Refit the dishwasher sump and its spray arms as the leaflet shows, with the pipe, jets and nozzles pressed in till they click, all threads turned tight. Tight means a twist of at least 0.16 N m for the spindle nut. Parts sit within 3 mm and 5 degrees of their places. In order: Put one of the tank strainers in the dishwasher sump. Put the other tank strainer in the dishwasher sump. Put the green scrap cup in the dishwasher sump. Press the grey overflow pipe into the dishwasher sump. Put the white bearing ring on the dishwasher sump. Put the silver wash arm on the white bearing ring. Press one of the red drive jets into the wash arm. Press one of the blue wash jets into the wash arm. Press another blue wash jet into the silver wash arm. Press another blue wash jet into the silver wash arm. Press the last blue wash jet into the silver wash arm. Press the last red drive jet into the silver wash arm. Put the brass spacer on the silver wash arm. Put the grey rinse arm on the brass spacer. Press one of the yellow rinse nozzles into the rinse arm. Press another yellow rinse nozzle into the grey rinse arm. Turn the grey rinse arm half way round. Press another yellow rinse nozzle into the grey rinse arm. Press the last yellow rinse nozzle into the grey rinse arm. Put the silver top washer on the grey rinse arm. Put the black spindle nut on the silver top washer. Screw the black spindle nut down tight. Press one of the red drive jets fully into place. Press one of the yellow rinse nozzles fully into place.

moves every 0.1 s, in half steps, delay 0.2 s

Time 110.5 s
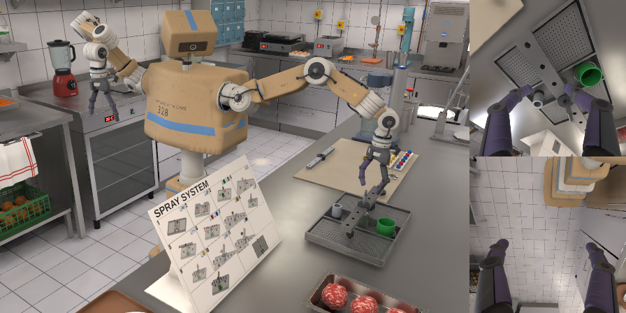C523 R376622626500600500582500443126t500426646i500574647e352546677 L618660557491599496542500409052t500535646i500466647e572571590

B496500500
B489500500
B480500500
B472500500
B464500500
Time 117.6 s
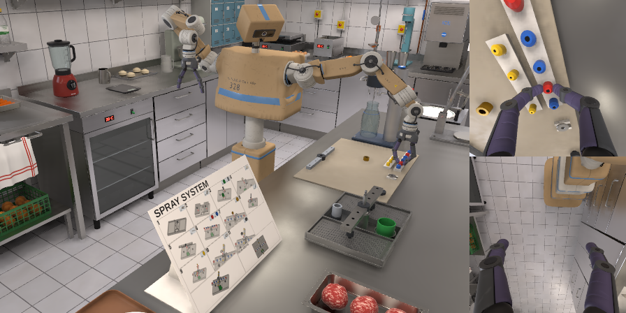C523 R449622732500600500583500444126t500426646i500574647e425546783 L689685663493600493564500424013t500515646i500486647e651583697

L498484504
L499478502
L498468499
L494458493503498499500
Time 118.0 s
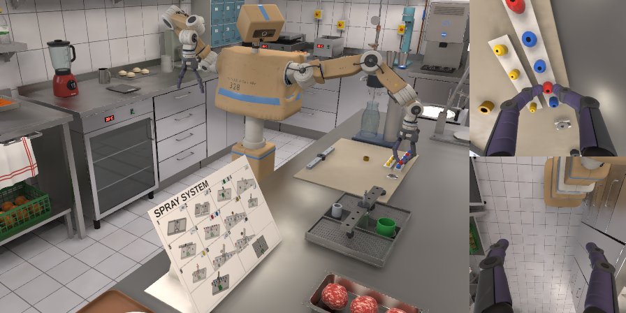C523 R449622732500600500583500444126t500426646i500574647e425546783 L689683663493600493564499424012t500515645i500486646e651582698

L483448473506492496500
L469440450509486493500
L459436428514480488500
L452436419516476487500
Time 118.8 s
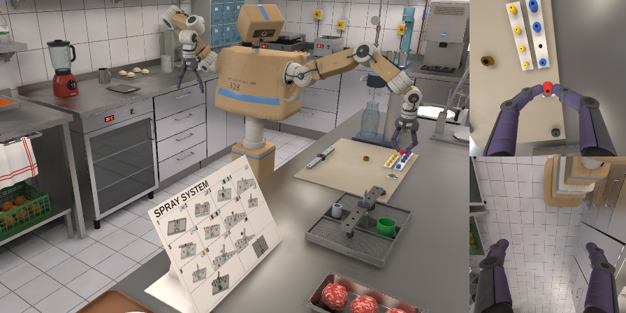C523 R449622731500600500583500444126t500426646i500574647e425546783 L678663644504600505577500436012t500515645i500486646e639571683

L489486489
L496494498
L499496502498500499500
hold
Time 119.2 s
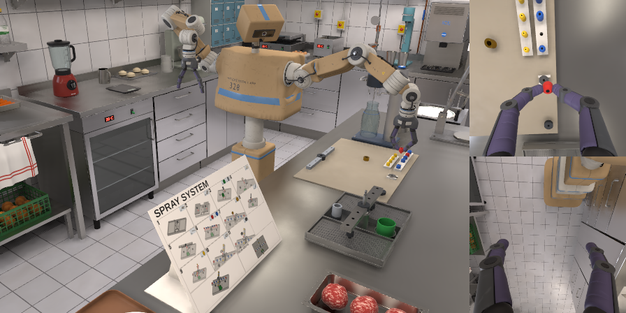C523 R449622732500600500583500444126t500426646i500574647e425546783 L674658637507599510582500442012t500515645i500486646e632571674

hold
hold
B503500500
B508500500
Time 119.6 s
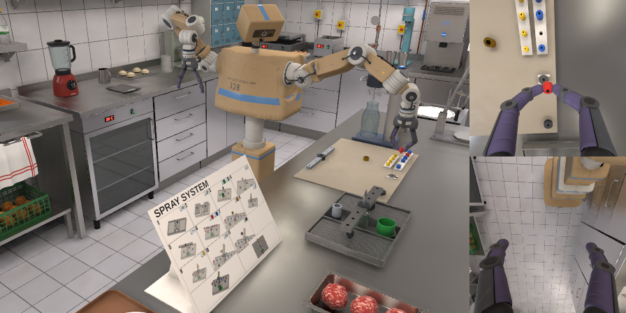C523 R449621732500600500583500444126t500426646i500574647e425546783 L674658636508599510582500442012t500515645i500486646e632571675

B515500500
B521500500
B528500500
B533500500
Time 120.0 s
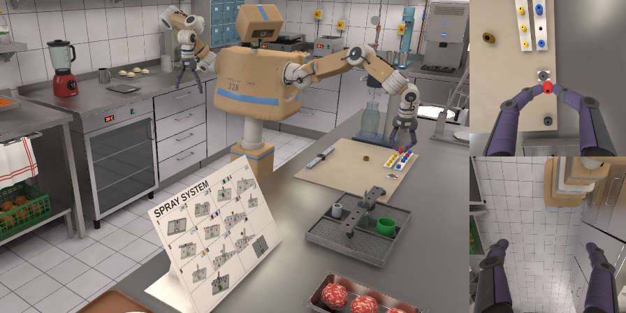C523 R447621728500600500583500444126t500426646i500574647e423546780 L672658633507599510582500442012t500515645i500486646e630571672

B537501500
B542501500
B546500500
B548500500
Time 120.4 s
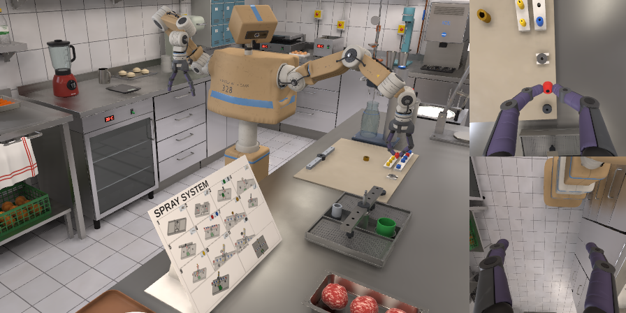C523 R439621716500600500583500444126t500426646i500574647e416546769 L664658621508599510582499442012t500515645i500486646e623571661

B549500500
B551500499
B550501499
B549501500
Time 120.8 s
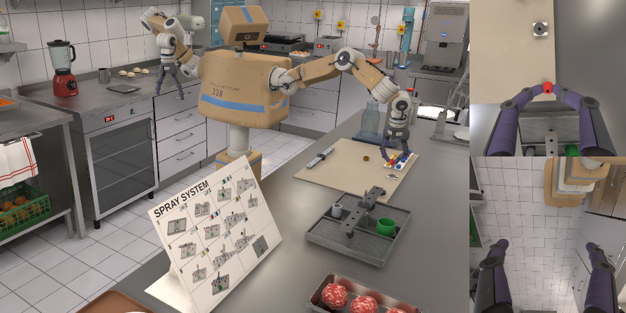C523 R427622699500600500583500444126t500426646i500574647e405546753 L652658604508599510582500442012t500515645i500486646e612571644

B548500500
B544500500
B541500500
B536500500
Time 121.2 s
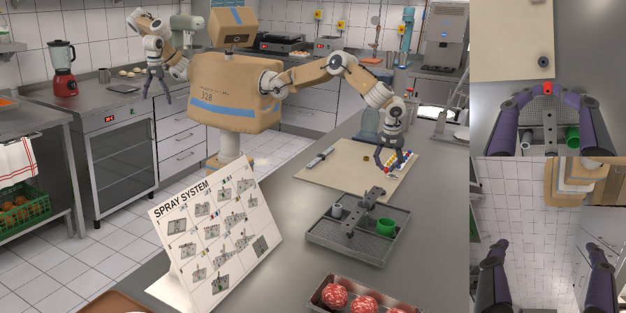C523 R416622682500600500583500444126t500426646i500574647e393546736 L641658587508599510582500442012t500515645i500486646e600571627

B531501500
B526501500
B520500500
B514500500
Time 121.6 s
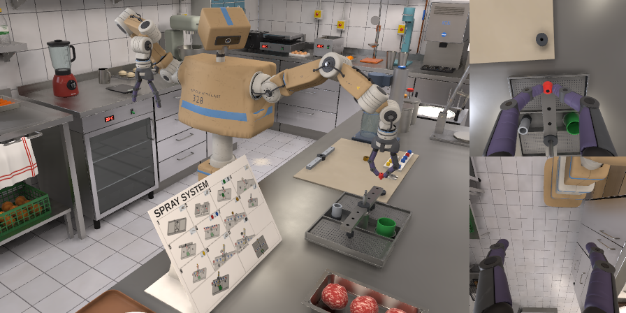C523 R407622670500600500583500443126t500426646i500574647e384546723 L632658575508599510582499442012t500515645i500486646e591571614

B507500500
hold
hold
hold
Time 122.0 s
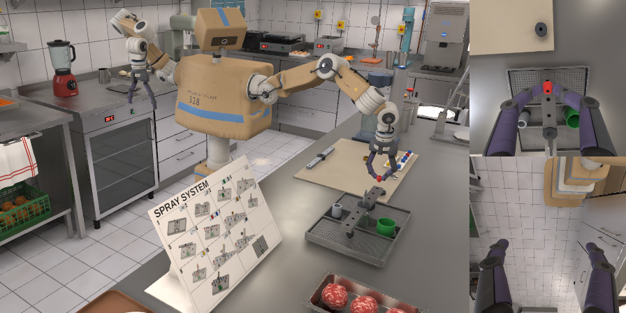C523 R404622666500600500582500443126t500426646i500574647e381546718 L630658570508599510582500442012t500515645i500486646e588571609

hold
L497498501
L497508501499500502500
L497518501498500504500
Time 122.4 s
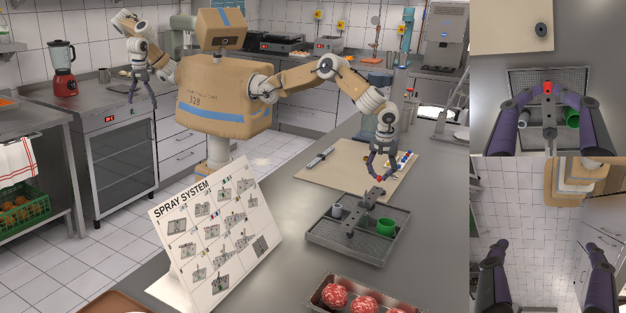C523 R405621666500600500582500443126t500426646i500574647e381546718 L630658570507599510582500442012t500515645i500486646e588571609

L498514504
hold
hold
L498496504
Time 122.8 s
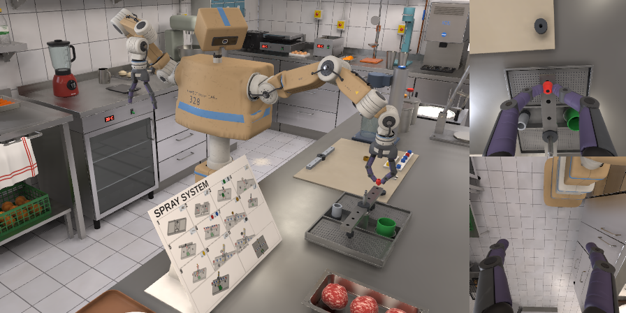C523 R405621666500600500583500444126t500426646i500574647e381546718 L629661570506599509582501442012t500515645i500486646e589573609

hold
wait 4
L497496503
hold
hold
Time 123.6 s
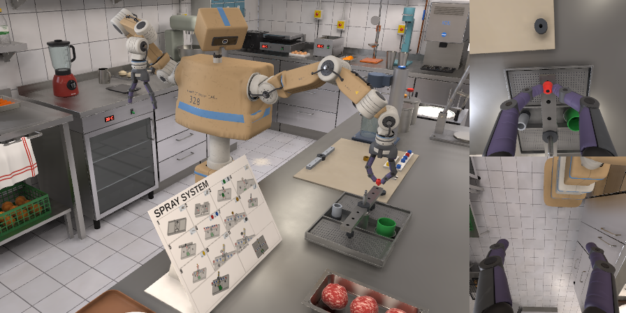C523 R405621666500600500583500443126t500426646i500574647e381546718 L629661570506599509582501442012t500515645i500486646e589573609

hold
L498506504498498499500t500475487i500536478
L498514506t500474486i500538476
L498514506
L498510504
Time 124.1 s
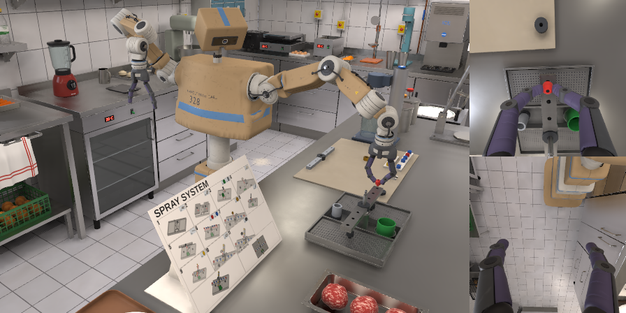C523 R405622666500600500583500443126t500426646i500574647e381546718 L629662570506599509582500443012t500514645i500486646e589573609

L498510504
L498512504
L500510504
L500506504
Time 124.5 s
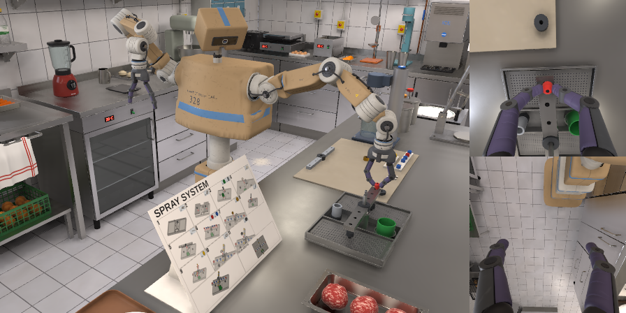C523 R405622666500600500583500443126t500426646i500574647e381546718 L629665570506599509582500443012t500514645i500486646e590575609

L498504504
L497504501
L496502498
L496502498
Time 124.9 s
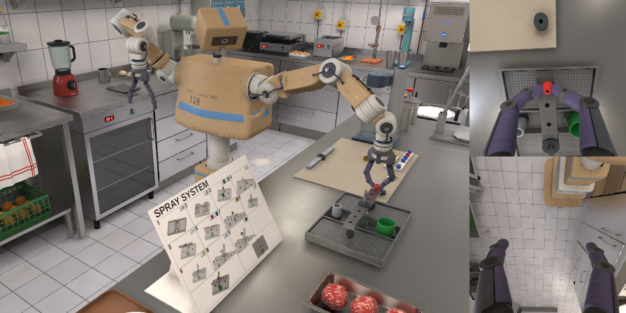C523 R405622666500600500583500443126t500426646i500574647e381546718 L629666570506599509582500443012t500514645i500486646e590576609

L496502498
L496502498497500501500
L498502504488500508500
L501502507478502517500
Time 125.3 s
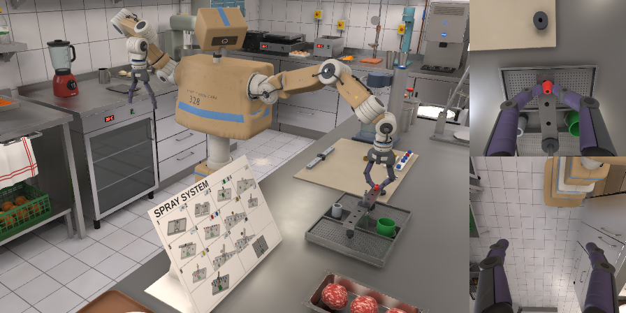C523 R405621666500600500583500444126t500426646i500574647e381546718 L629666569506599509582500443012t500514645i500486646e590576608

L504502510471502522500
L504502510469500522500
L502504510469500522500
L501506509470500520500
